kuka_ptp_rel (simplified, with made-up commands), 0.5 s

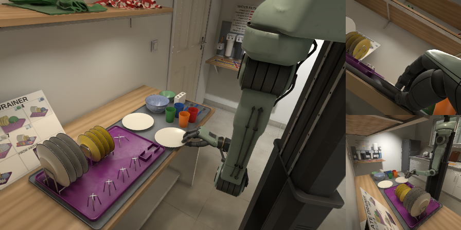R joints 104 -3 82 92 -97 -98, 254 -351 29, 82 -9 -56, 55 -10 83, 1, tips 20 46 149, 31 67 151, 8 66 150, -13 49 80. Torso joints 697. Base. Camera 243 544 726, 9 -85 -52, -98 -16 9

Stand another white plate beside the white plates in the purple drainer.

PTP_REL {A1 0.10, A2 0.01, A3 1.66, A4 6.92, A5 -1.50, A6 2.07}
GRIP(0.0)
SET_thumb({thumb_x 2.9, thumb_y 25.9, thumb_z -11.9})
SET_index({index_x -3.3, index_y -15.6, index_z -6.0})
SET_middle({middle_x -0.7, middle_y -10.4, middle_z -7.0})
SET_ring({ring_x 0.0, ring_y -0.1, ring_z -4.4})
